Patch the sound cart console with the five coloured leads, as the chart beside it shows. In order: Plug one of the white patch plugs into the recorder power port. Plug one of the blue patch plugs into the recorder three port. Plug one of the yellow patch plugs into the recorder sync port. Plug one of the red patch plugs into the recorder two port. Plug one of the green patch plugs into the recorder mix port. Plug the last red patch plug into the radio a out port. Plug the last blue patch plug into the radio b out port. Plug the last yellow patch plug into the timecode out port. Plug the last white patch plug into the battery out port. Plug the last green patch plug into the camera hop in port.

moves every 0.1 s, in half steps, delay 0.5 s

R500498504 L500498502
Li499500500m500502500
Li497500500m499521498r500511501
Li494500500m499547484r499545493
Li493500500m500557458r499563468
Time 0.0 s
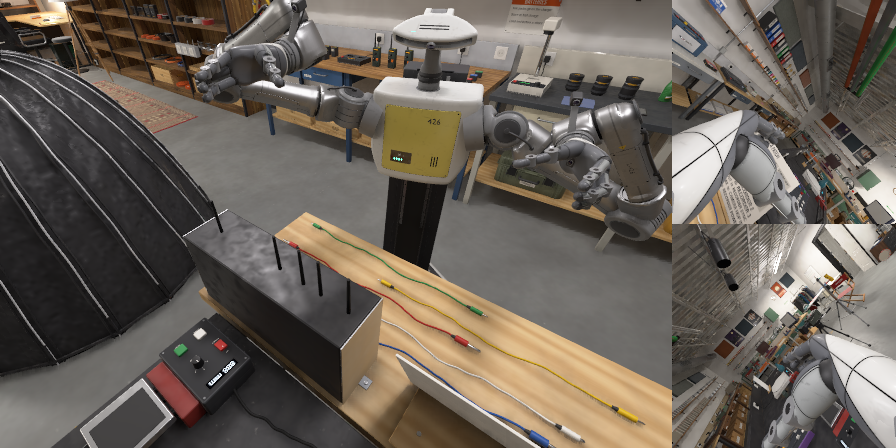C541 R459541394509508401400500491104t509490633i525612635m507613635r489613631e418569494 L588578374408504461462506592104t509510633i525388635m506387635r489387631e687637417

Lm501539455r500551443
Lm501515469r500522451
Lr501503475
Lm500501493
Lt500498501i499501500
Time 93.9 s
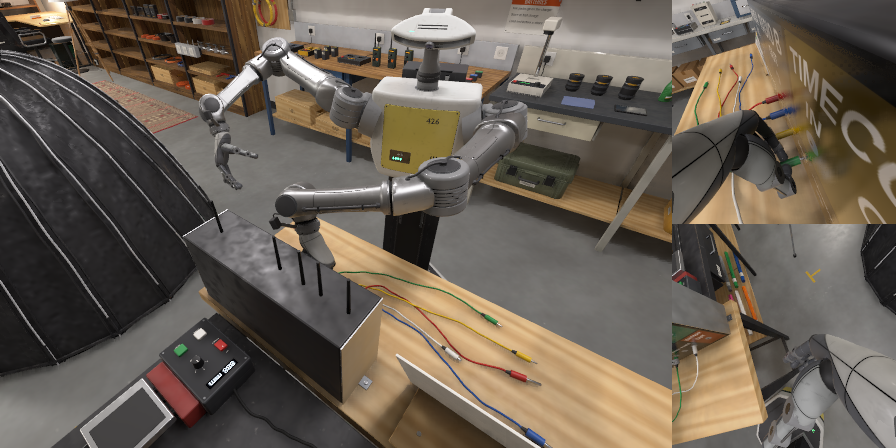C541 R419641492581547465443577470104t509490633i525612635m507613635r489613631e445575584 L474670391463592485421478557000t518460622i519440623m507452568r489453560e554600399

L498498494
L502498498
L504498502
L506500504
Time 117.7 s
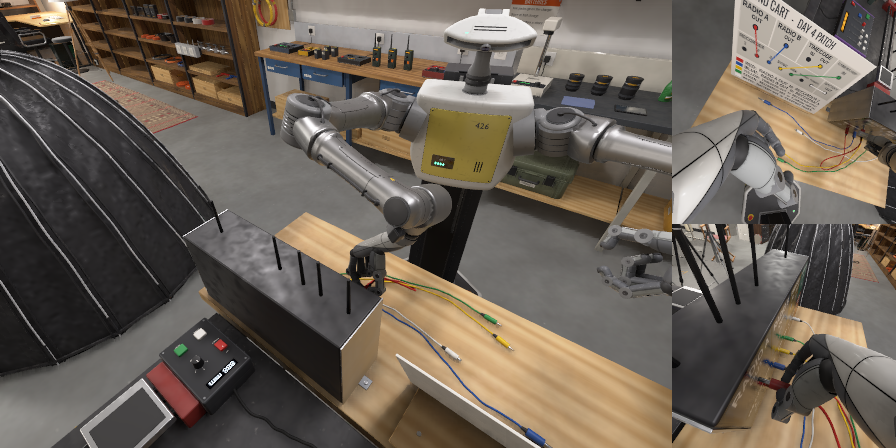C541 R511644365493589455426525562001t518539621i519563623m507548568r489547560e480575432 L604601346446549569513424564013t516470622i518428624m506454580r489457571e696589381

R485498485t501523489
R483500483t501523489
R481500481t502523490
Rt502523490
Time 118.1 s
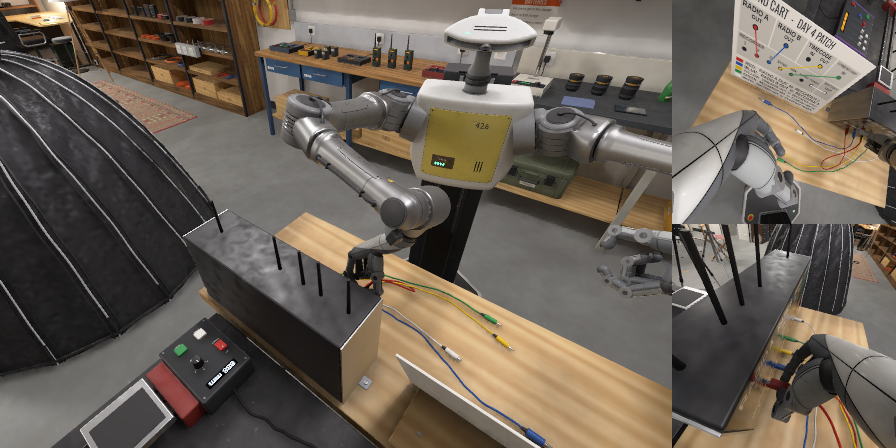C541 R510644364493589455426525562000t518539621i520563623m507548568r489547560e480575432 L604601346446549569513424564013t516470622i518428624m506454580r489457571e696589381

Rt502523490
Rt502523490
Rt502523490
Rt502523490
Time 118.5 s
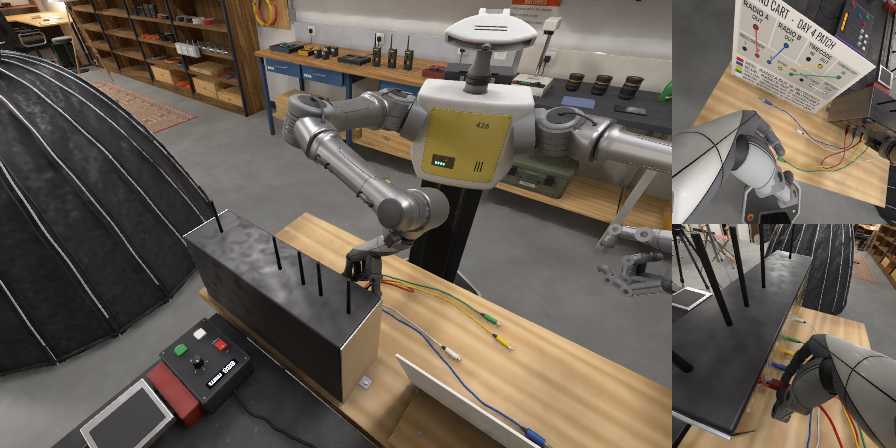C541 R508644362493589455426525562000t518539621i519563623m507548568r489547560e480576432 L604601346446549569513424564013t516470622i518428624m506454580r489457571e696589381

R494500498t502523490
R496500500t502523490
R498498502t502523489
R500498506t502523489
Rt502523489
R500498504t503523490
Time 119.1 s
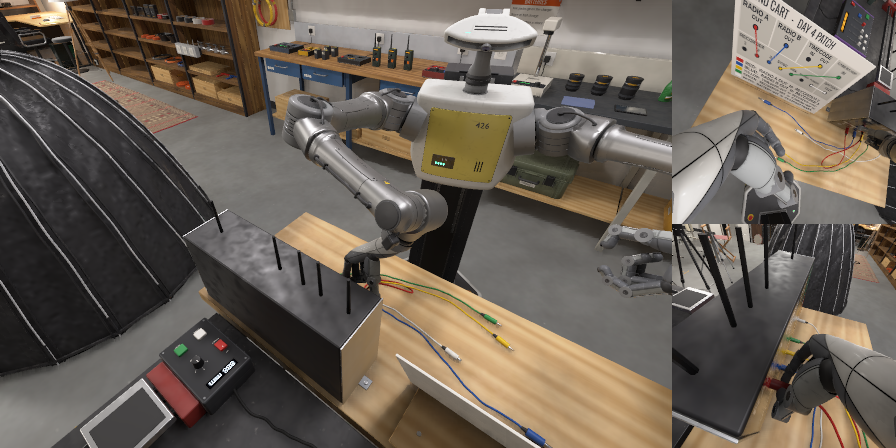C541 R508644362493589455426525562000t518539622i519563623m507548568r489547560e480576432 L604601346446549569513424564013t516470622i518428624m506454580r489457571e696589381

Rt503523490
R500498504t503523490
Rt503523489
Rt503523489
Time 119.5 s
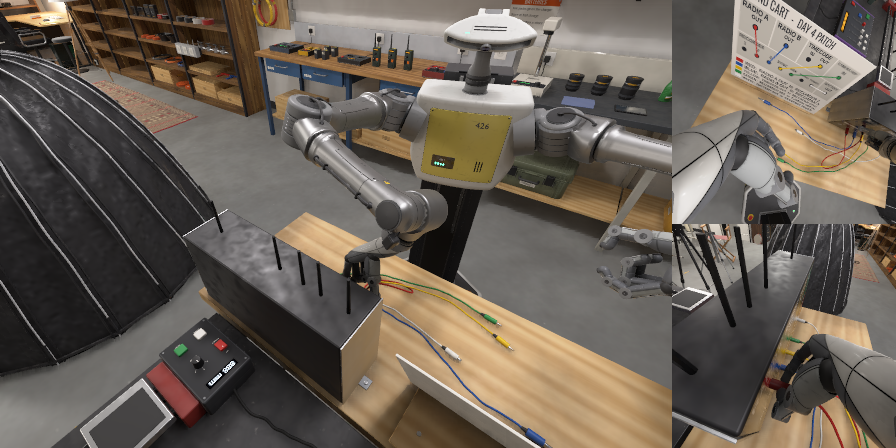C541 R508644362493589455426525562000t518539621i520563623m507548568r489547560e480576432 L604601346446549569513424564013t516470622i518428624m506454580r489457571e696589381

Rt503523489
R500498506t503523489
Rt503523489
Rt503523489
Rt503523489
Rt503523489
Rt501512495i501488494
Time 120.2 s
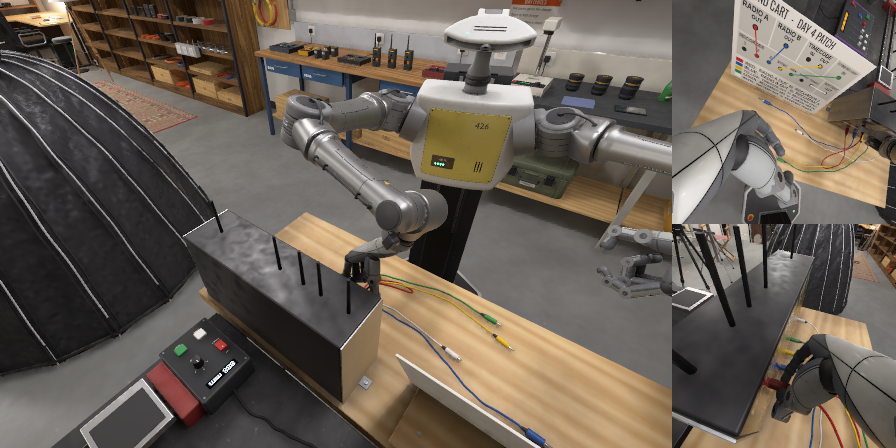C541 R508644362493589455426525562000t518539622i520563623m507548568r489547560e480576432 L604601346446549569513424564013t516470622i518428624m506454580r489457571e696589382

R500498504t500501500i500499500
Rt500499500i501500500
Ri501501500
R500496504t500500499
Rt500500499i500501499
R500492506t499496499i499504499m500500501
R500484510t499493500i499507499m500499506r500498505
R503474516i498505501r500497507
R511466525500496502500t499497501i499502501m500500507r500497507
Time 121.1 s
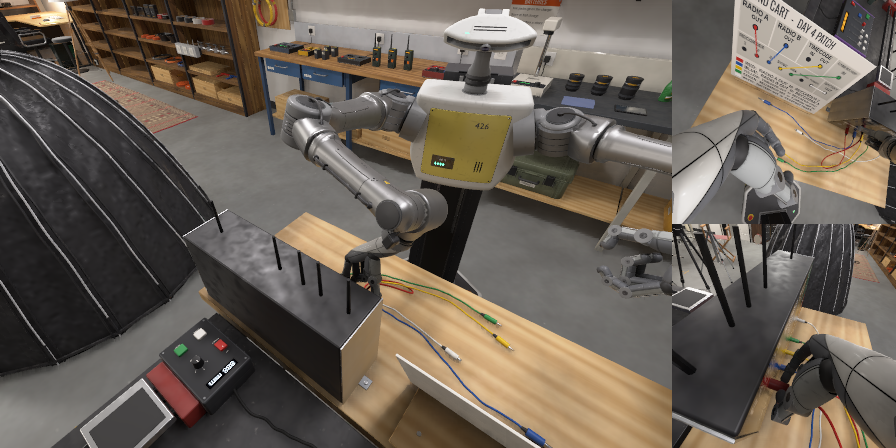C541 R508644362493589455426525562004t517537622i520565624m507548568r489547560e480575432 L604601346446549569513424564013t516470622i518428624m506454580r489457571e696589382

R527462533500488504500m500500506r500499506
R542460538500482504500m500500505e514454507
R556464535498474506500m500500503e524446503
R567472529498468508500r500500501e530456495
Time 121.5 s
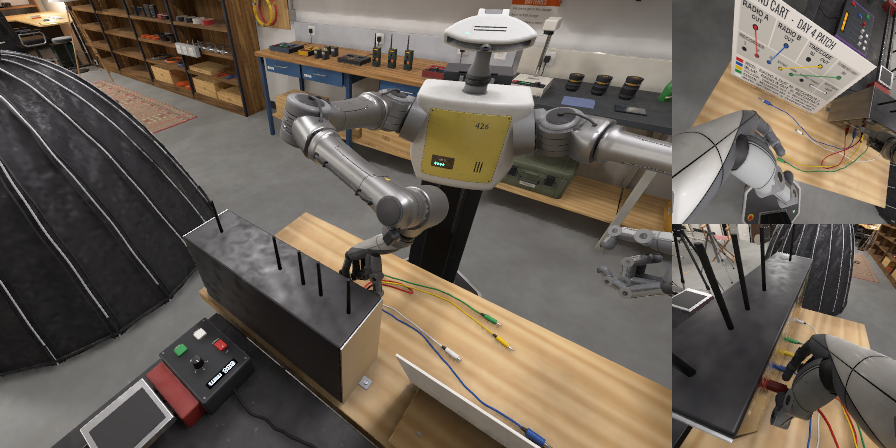C541 R509641363493589455426525562012t517531621i518571623m507547573r489545565e480574433 L604601346446549569513424564013t516470622i518428624m506454580r489457571e696589382

R571480513500466510500m500500501
R572486491500464508500
R571496469500464508500
R570508457498464508500
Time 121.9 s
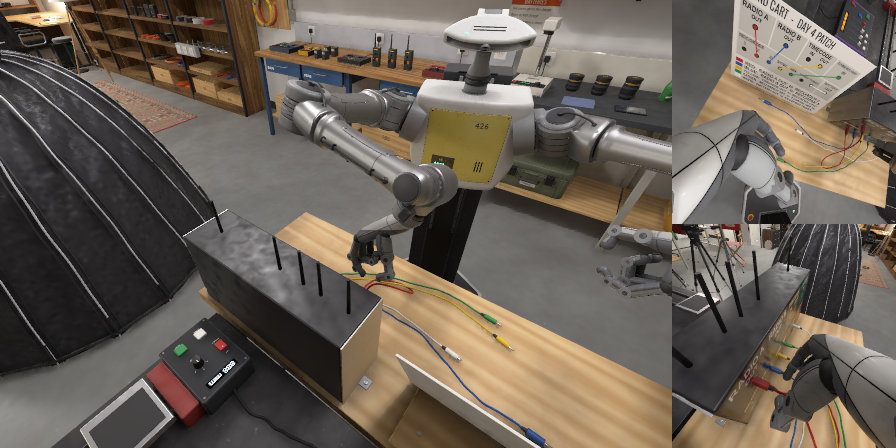C541 R517634370495588453418523552013t516530622i518572624m507547579r489544571e481565435 L604601346446548569513424564013t516470622i518428624m506454580r489457571e696589382

R568520451498464510500
R566530451498462510500
R562536451498462510500
R562542451496462508500
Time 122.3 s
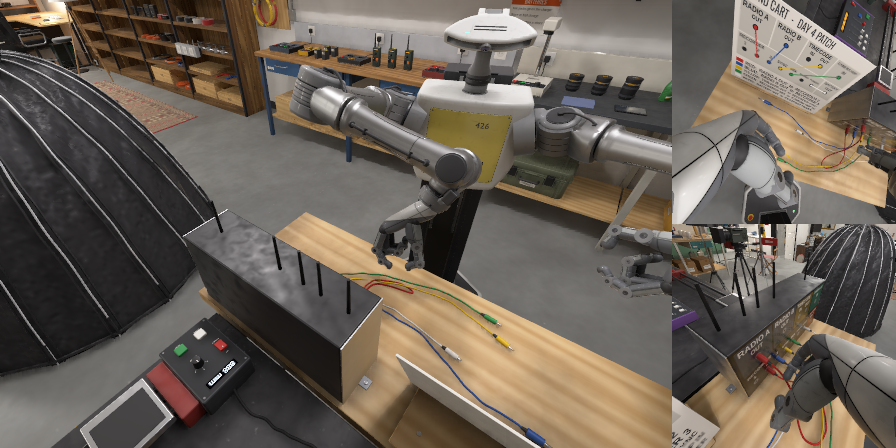C541 R532631368502588452406518529013t516530622i518572624m507547580r489543571e490561431 L604601346446549569513424564013t516470622i518428624m506454580r489457571e696589381

R562544451496462508500
R562544451496464508500e541544470
R558542451496464508500
R558544451496464508500
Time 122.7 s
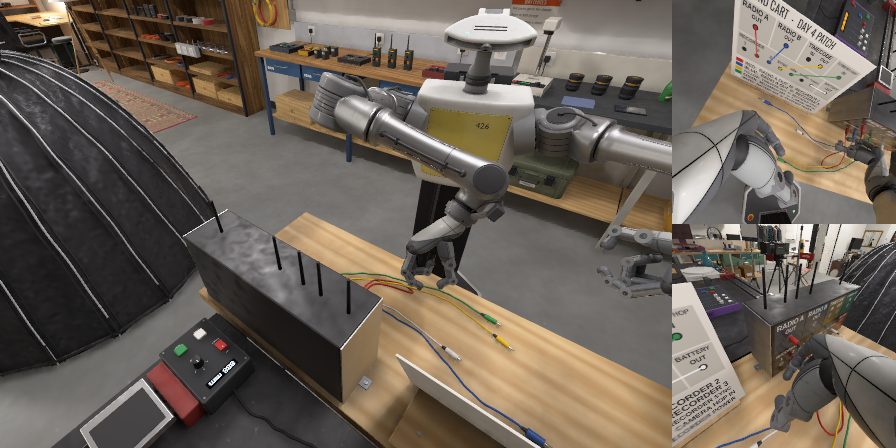C541 R546637358508588453401511504013t516530622i518572624m507547580r489543571e501564423 L604601346446549569513424564013t516470622i518428624m506454580r489457571e696589381

R554542448496464508500
R550540448496464508500
R545538446496466508500
R543538444496468508500
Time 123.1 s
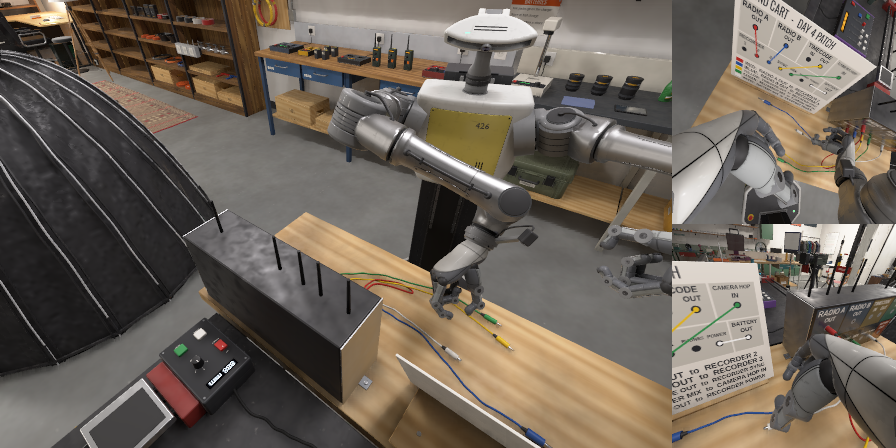C541 R560647347514588454403504478013t516530622i518572624m507547580r489543571e510571417 L604601346446549569513424564013t516470622i518428624m506454580r489457571e696589381

R541538444496468508500
R541536444496466508500
R538534448496468506500
R534530452496472506500
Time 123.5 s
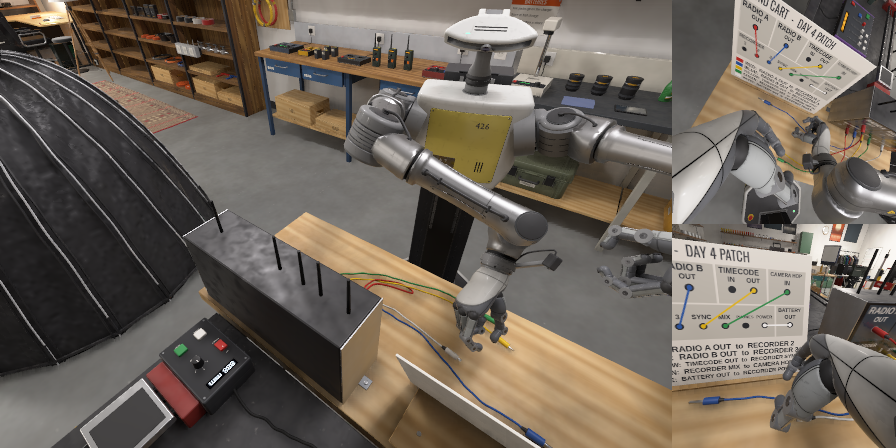C541 R571655336520588458411498454013t516530622i518572624m507547580r489543571e518578413 L604601346446549569513424564013t516470622i518428624m506454580r489457571e696589381

R526524463498480504500
R515516477498486502500
R509506488498492500500
R500502496
